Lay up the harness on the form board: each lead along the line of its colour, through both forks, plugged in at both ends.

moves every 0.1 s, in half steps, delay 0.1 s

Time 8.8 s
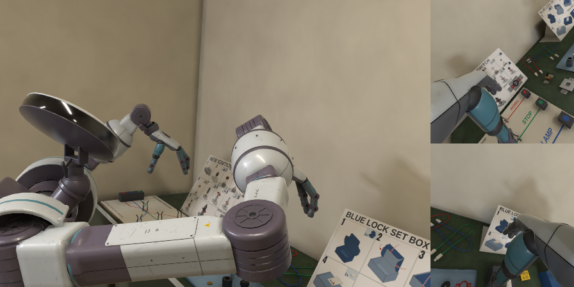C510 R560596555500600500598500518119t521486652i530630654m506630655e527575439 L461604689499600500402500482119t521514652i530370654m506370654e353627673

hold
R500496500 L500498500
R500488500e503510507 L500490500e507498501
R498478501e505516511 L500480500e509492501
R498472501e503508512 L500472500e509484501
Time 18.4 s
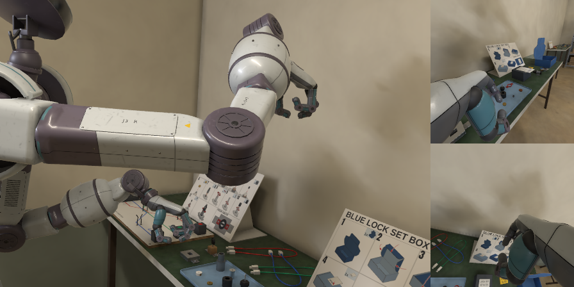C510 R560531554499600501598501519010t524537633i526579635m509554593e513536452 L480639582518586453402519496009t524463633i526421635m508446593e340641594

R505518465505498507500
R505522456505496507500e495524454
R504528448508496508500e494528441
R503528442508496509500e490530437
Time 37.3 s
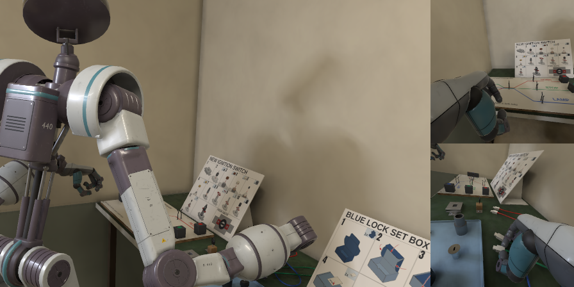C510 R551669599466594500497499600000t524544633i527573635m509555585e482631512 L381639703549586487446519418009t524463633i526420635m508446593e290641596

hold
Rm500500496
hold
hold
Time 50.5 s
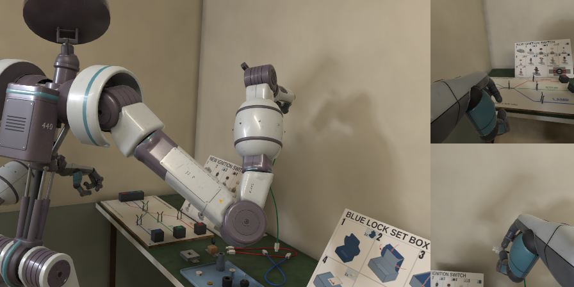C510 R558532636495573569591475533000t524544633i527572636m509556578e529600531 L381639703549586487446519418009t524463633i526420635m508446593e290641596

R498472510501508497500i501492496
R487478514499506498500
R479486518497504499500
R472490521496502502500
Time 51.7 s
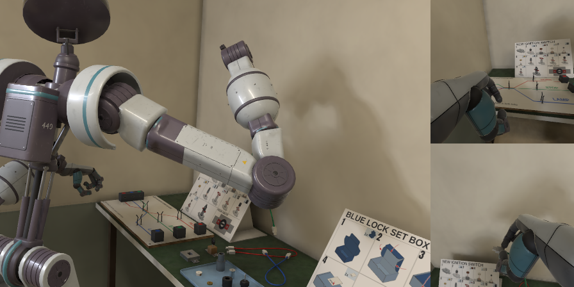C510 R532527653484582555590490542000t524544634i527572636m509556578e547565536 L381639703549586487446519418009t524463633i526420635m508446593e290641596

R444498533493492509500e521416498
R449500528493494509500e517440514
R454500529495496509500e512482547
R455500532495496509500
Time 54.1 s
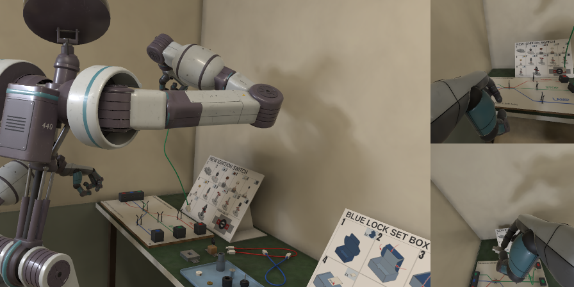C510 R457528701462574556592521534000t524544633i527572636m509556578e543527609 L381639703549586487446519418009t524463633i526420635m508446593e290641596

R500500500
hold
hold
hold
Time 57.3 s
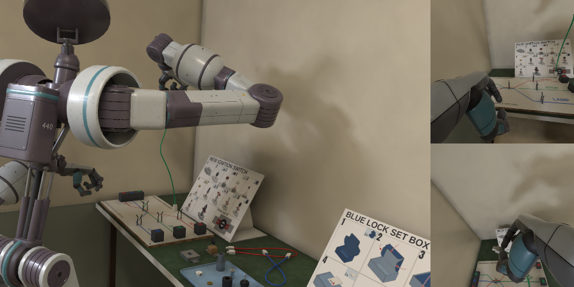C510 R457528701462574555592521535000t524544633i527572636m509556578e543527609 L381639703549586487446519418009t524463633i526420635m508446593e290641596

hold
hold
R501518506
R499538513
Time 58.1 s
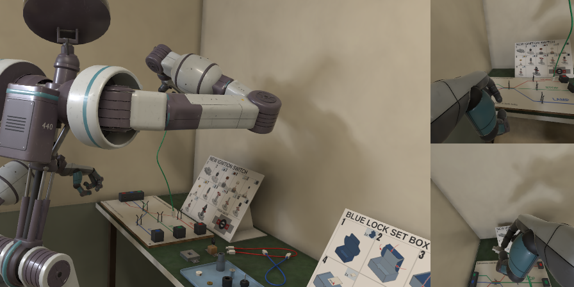C510 R456542707464575555592520533000t524544633i527572636m509556578e541535612 L381639703549586487446519418009t524463633i526420635m508446593e290641596

R481592558498506496500t502511495i501490495e475544543
R479588563498508494500t502512494i502489494e468542553
R477582569499508494500t502514493i502487493e461536556
R474580572498510494500t503515492i503486492e455534558
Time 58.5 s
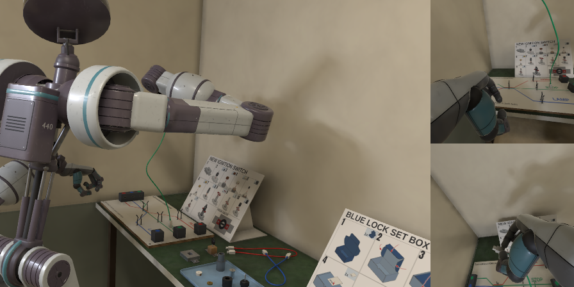C510 R453561720468577555594518529000t524544633i527572636m509556578e535544623 L381639703549586487446519418009t524463633i526420635m508446593e290641596

R473576575498510494500t503517491i503484490e451532563
R472574577498510494500e447530564
R475576578498510494500e444530561
R477572578499512492500e440528558
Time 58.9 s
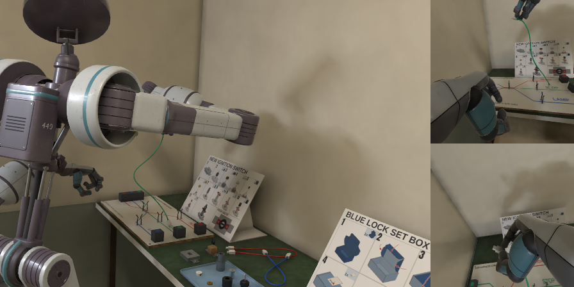C510 R447580739476580555597514521000t524544633i527572636m509556578e524551636 L381639703549586487446519418009t524463633i526420635m508446593e290641596

R481572578499512492500e439526555
R484576579499512494500e439528550
R491576580499512494500e440528548
R495576579499512494500e438528544
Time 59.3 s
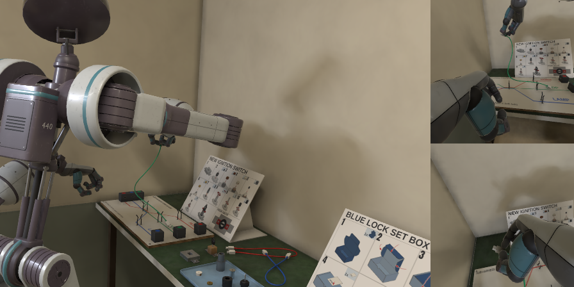C510 R444597756485582555599510512000t524544633i527572636m509556578e510557647 L381639703549586487446519418009t524463633i526420635m508446593e290641596

R501576578500512496500e439530539
R505574578502512495500e437528536
R513576575499512494500e436528534
R518578573499512494500e434528533
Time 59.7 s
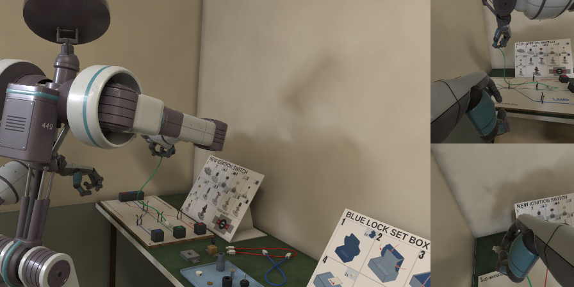C510 R446611771492583555600507505000t524544633i527572636m509556578e497563656 L381639703549586487446519418009t524463633i526420635m508446593e290641596

R520582567498512494500e434528528
R522584556496508495500e435526526
R522588536489504496500e446528517
R525586518485500496500e456528510
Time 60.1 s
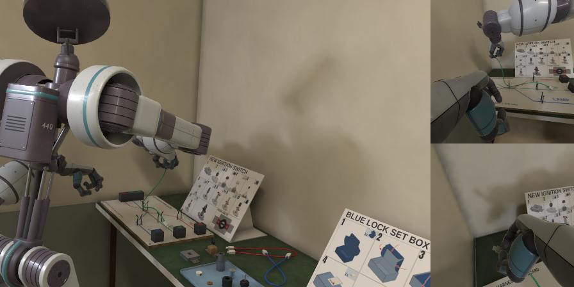C510 R450630784499586551600503498000t524544633i527572636m509556578e483569661 L381639703549586487446519418009t524463633i526420635m508446593e290641596

R524582496483496496500e475526502
R523576482481494497500e491522495
R517570478483494496500e493522494
R512566482486494497500t502515492i503486492e489524496
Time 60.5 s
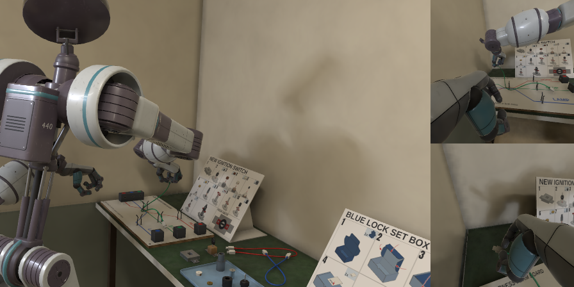C510 R456648782500592539600500500000t524544633i527572636m509556578e479574661 L381639703549586487446519418009t524463633i526420635m508446593e290641596

R507556491t502511494i502489494e485522496
R504552494497498499500t501508496i501492496m500500499e483522496
R501548497e482522499
R499542498m500501500
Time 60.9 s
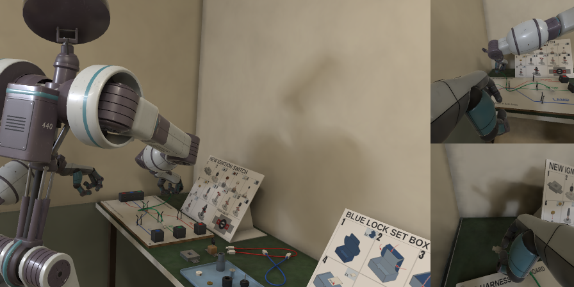C510 R457662780500594534600499503000t524544633i527572636m509556577e475579660 L381639703549586487446519418009t524463633i526420635m508446593e290641595

R500532500500500500500m500500501
R500526500
R500524500
R500518500
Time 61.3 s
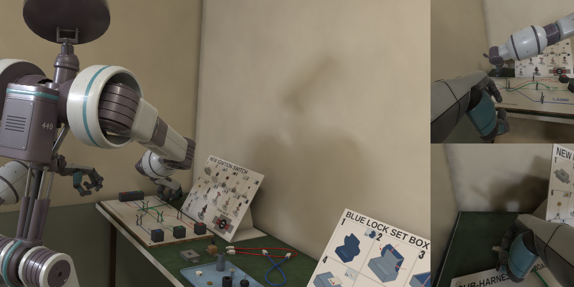C510 R457667780499594534600499503000t524544633i527572636m509556578e473582660 L381639703549586487446519418009t524463633i526420635m508446593e290641596

R499516498i501491495
Rt501510496i501490494
Rt501511495i502488493
Rt501513494i503486492
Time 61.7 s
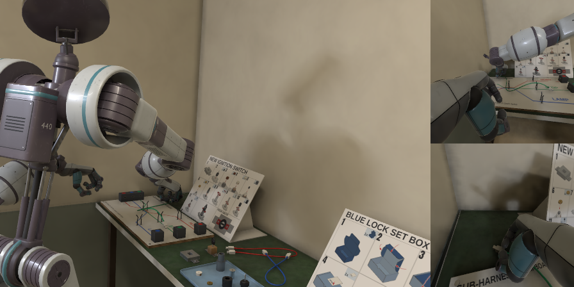C510 R457667780498594534600501503000t525544633i527573636m509556578e473582660 L381639702549586487446519418009t524463633i526420635m508446593e290641595

Rt501515493i503485492
Rt501516492i503483491
Rt501512494i502487493
Rt500504498i501495498
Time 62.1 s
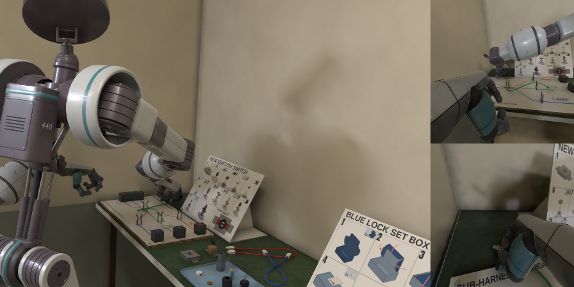C510 R457667780498594534600501503000t525544633i527573636m509556578e473582660 L381639702549586487446519418009t524463633i526420635m508446593e290641595

Rt500499500i501500500
Ri500501500
Rt500498500i500501500
Ri500501500
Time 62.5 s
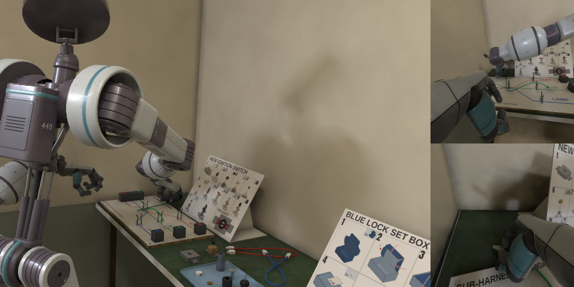C510 R457667780498594534600501503000t526544632i527574636m509556578e473582660 L381639702549586487446519418009t524463633i526420635m508446593e290641595

Rt500495501i500503500
Rt499490502i499508499m500499504
Rt498485504i498511499m500498508
Rt498483505i499507500m500498509
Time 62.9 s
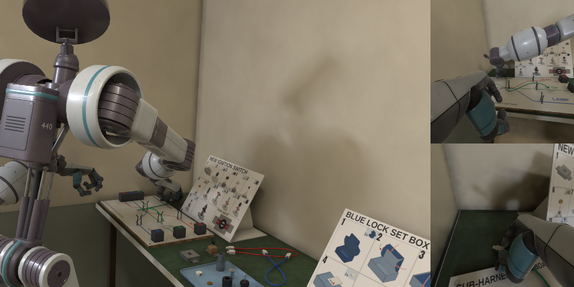C510 R457667780498594534600501503007t526541631i526582635m509554582e473582660 L381639702549586487446519418009t524463633i526420635m508446593e290641596

Rt497484503i499502500m500500509
Rt496486502i500499500
Rm500501504
Rt496490502
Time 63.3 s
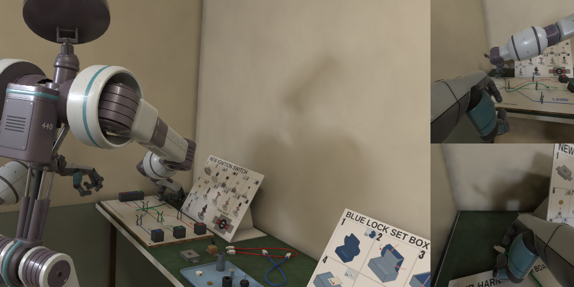C510 R458667780498594535600501503018t526531631i525584635m509554591e474582660 L381639702549586487446519418009t524463633i526420635m508446593e290641595

Rt496492502
Rt495493502
Rt495493503
R494506501
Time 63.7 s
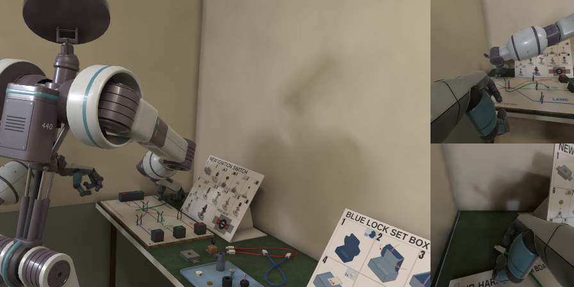C510 R457667780498594534600501503019t526530631i525584635m509555592e473582660 L381639702549586487446519418009t524463633i526420635m508446593e290641595

R493496499t494494503
R496482500
R496472502
R498470501t499500499e507480506
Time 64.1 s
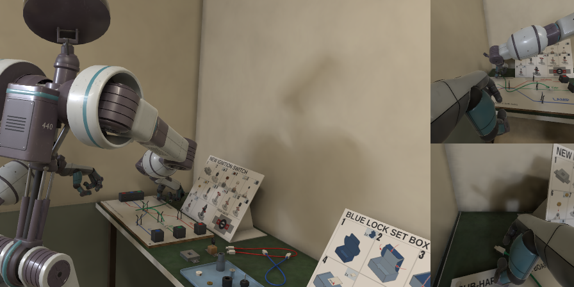C510 R457663780499594534600500503024t520525634i525584635m509555592e475581660 L381639703549586487446519418009t524463633i526420635m508446593e290641596

R499480498t503506499
R499492498t504508499
hold
Rt501503501
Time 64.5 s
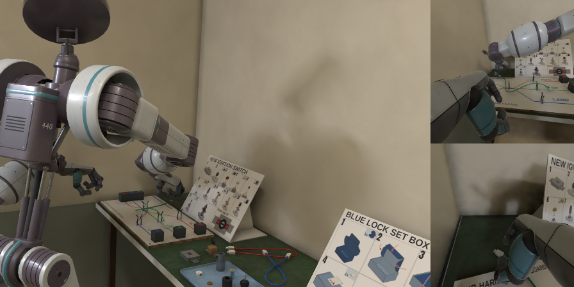C510 R457660780500594534600499503016t524533633i525584635m509555592e476578660 L381639703549586487446519418009t524463633i526420635m508446593e290641596

hold
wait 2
R500504500
hold
R499504498
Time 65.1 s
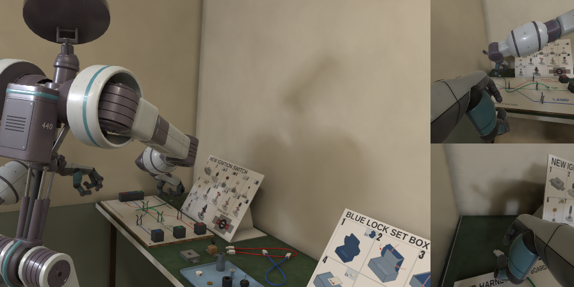C510 R457660780500594534600499503015t524533634i525584635m509555592e476578660 L381639703549586487446519418009t524463633i526420635m508446593e290641596

hold
hold
R500502500
R500494500
R501476497
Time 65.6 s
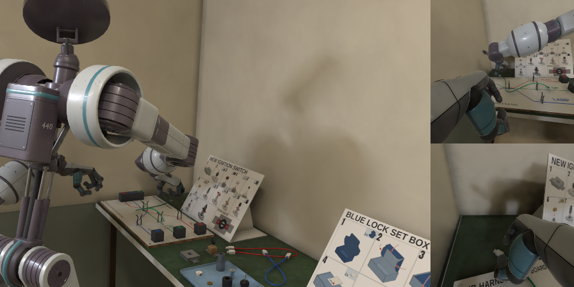C510 R457660780500594534600499503015t524533634i525584635m509555592e476578660 L381639703549586487446519418009t524463633i526420635m508446593e290641596

R503456486503500497500
R506440469508500494500e559476485
R512438447513498490500e580476472
R520440426520498485500e591482459
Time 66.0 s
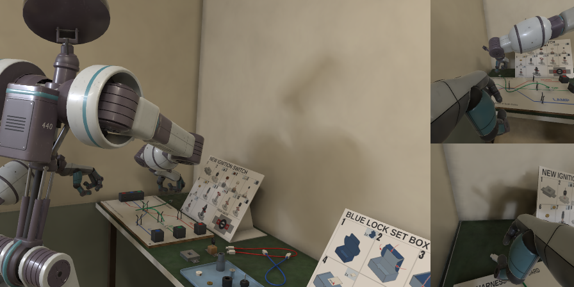C510 R458648774504591540600494504016t524533634i525584635m509555592e488574657 L381639703549586487446519418009t524463633i526420635m508446593e290641596

R524452409520498485500e590488450
R528466403518496486500e586492446
R532472403512494486500e580488444
R537478404502492488500e578482443
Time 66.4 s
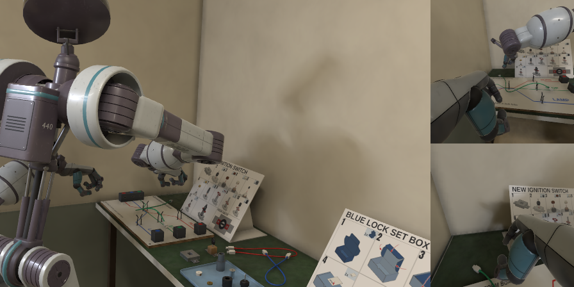C510 R464638754512584553598482505015t524533634i525584635m509555592e507571645 L381639703549586487446519418009t524463633i526420635m508446593e290641595

R542482406493490490500e575476442
R547488406485486491500e574470440
R548490405481484491500e572464439
R549490407478484490500e567460438
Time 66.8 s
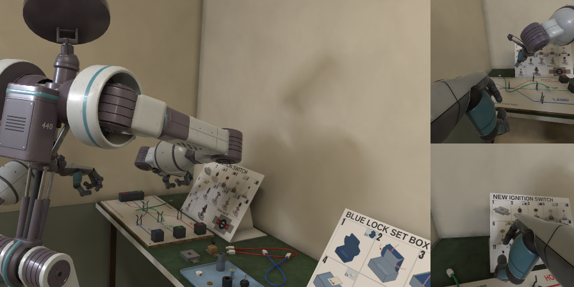C510 R473635733514587547596476517016t524533634i525584635m509555592e523565632 L381639703549586487446519418009t524463633i526420635m508446593e290641595

R552490408474482490500e564458436
R553492410472480490500e561456430
R553490410475480493500e562456421
R554490409481480495500e561456409
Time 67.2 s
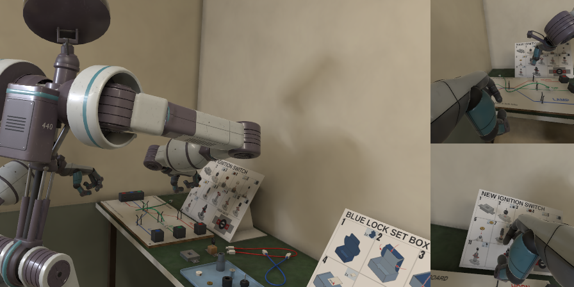C510 R484632713514593534590474534016t524533634i525584635m509555592e536555616 L381639703549586487446519418009t524463633i526420635m508446593e290641596

R556490406482478499500e562458395
R554484409486478504500e560456381
R554486407488478507500e553460366
R557480410491478508500e546458354
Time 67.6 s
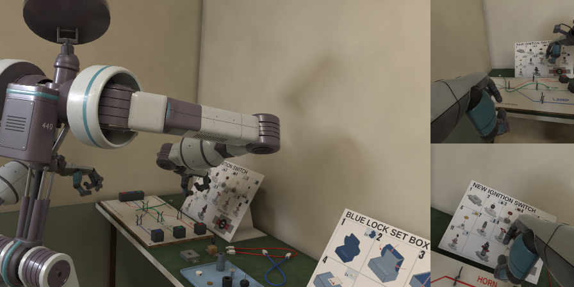C510 R496630693509596526583479551016t524533634i526584635m509555592e549547591 L381639703549586487446519418009t524463633i526420635m508446593e290641595

R556482408491478510500e538460340
R557482410493478514500e526464328
R559478409494476516500e511464319
R559480409495476518500
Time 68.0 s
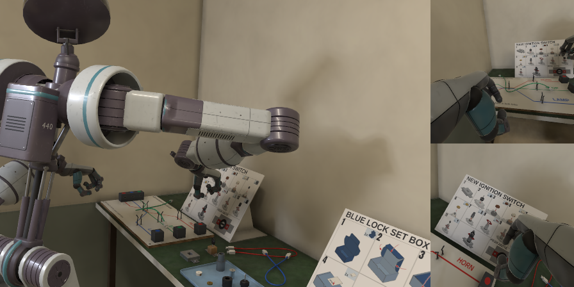C510 R507626673496598521575489566016t524533634i526584635m509555592e554538555 L381639703549586487446519418009t524463633i526420635m508446593e290641595

R559478409495476519500
R560476411493476520500
R556478417493476520500
R550480428495478519500
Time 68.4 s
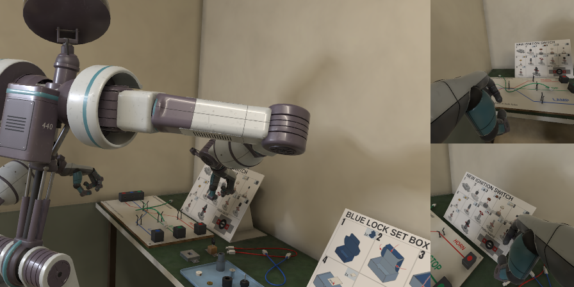C510 R517622655482597515564500577016t524533634i526584635m509555592e548535519 L381639703549586487446519418009t524463633i526420635m508446593e290641595

R540484446498484516500
R530488463499490513500
R518494477499494509500
R509498492499496503500
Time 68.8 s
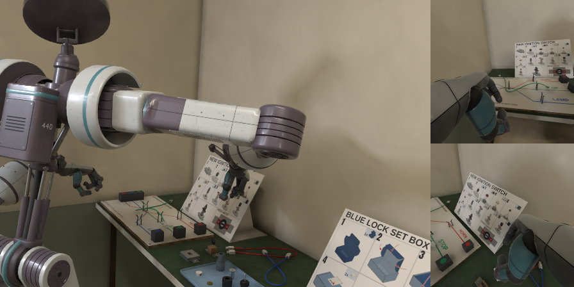C510 R524618644470595511554507584016t524533634i526584635m509555592e542534505 L381639703549586487446519418009t524463633i526420635m508446593e290641595

R502500499498498501500
hold
hold
hold
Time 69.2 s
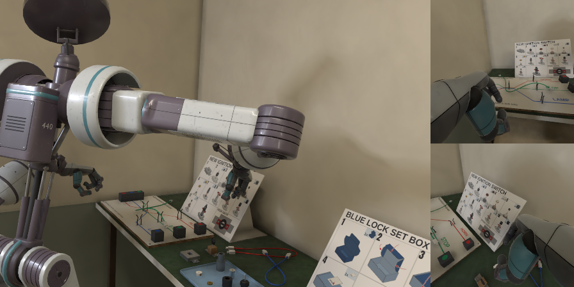C510 R524618644470595510554508584016t524533634i526584635m509555592e542534505 L381639703549586487446519418009t524463633i526420635m508446593e290641596

hold
hold
R500498500
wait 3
L516500497498502501500
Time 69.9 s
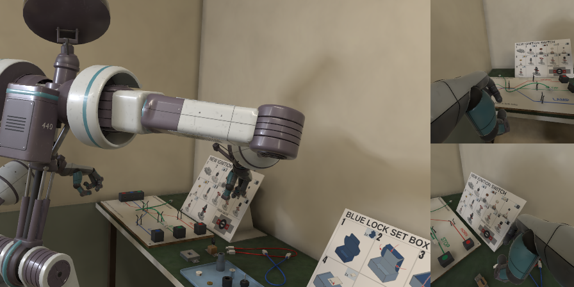C510 R524618644470595510554508584016t524533634i526584635m509555592e542534505 L381639703549586487446519418009t524463633i526420635m508446593e290641596

L537498495499504503500
L560496492497506503500
L578496488495506504500e544518537
L592496486496508506500e558522543
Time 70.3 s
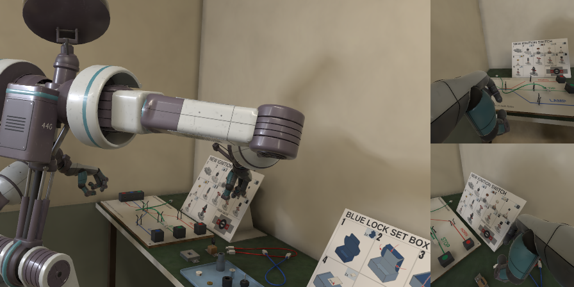C510 R524618644470595510554508584016t524533634i526584635m509555592e542534505 L393639701546587484443515420009t524463633i526420635m508446593e296644602

L600496485496510506500e564522548
L602496484496510506500e568520551
L602496484496510506500e573516549
L603496486496508506500
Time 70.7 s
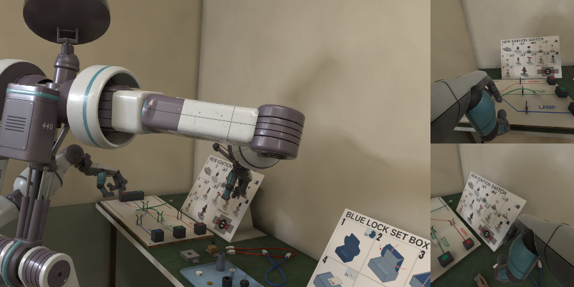C510 R524618644470595510554508584016t524533634i526584635m509555592e542534505 L412639697541588478437511423009t524463633i526420635m508446593e311648612

L603498486496508506500e553504562
R500502500 L600502485496510506500e538496573
L597502487496510506500e546496565
L595504488498508505500e539490570
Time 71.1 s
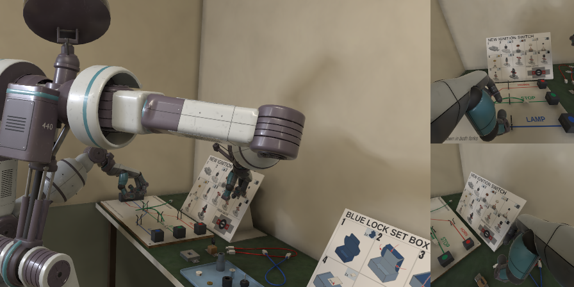C510 R524618644470595510554508584016t524533634i526584635m509555592e542534505 L436639693534590472431504428009t524463633i526420635m508446593e323648626

L590508487498506505500e536490563
L573512493497506503500e527488554
L555518496e510488544
L532530504e499494522
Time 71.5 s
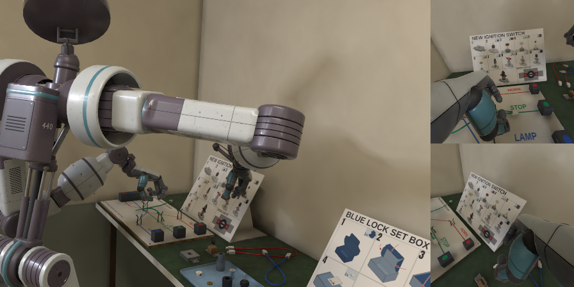C510 R524618644470595510554508584016t524533634i526584635m509555592e542534505 L451641691529591470428500431009t524463633i526420635m508446593e329645639

L516540506499500498500
L509546505
L506550504
L503548503
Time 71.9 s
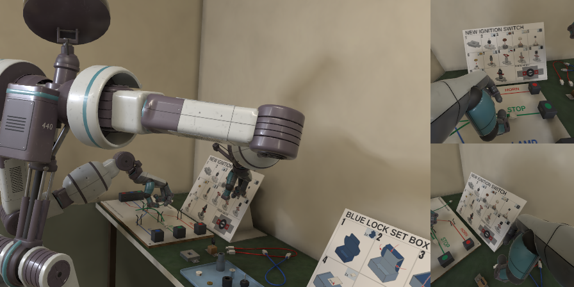C510 R524618644470595510554508584016t524533634i526584635m509555592e542534505 L455650692529590469428500431009t524463633i526420635m508446593e328646638

L501540502
L496530500
L491520495
L484510487
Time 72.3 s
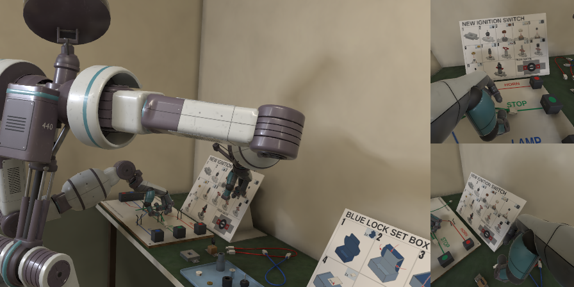C510 R524618644470595510554508584016t524533634i526584635m509555592e542534505 L454658692530590469428500431009t524463633i526420635m508446593e326646635

L478504483
L478502485
L483498490
L491496495
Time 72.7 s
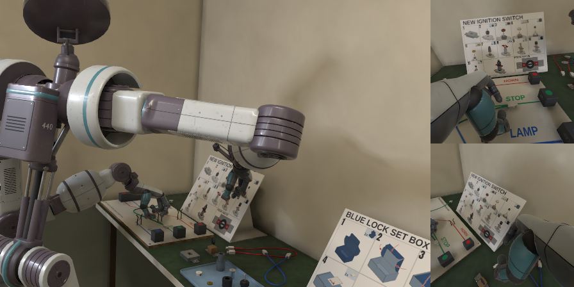C510 R524618644470595510554508584016t524533634i526584635m509555592e542534505 L450658689530590470428500431009t524463633i526420635m508446593e322647632

hold
hold
hold
hold
L511492504498502501500
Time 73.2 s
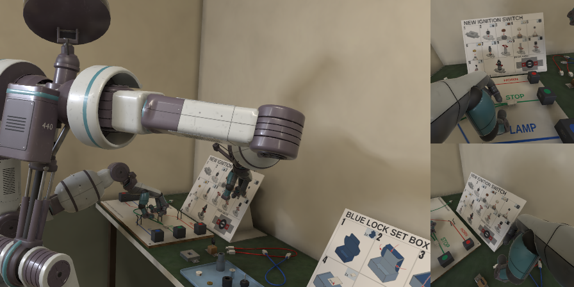C510 R524618644470595510554508584016t524533634i526584635m509555592e542534505 L450658689530590469428500431009t524463633i526420635m508446593e321646632

L520486507498504501500
L525484507498508501500
L521488504496510502500
L514488503496510502500
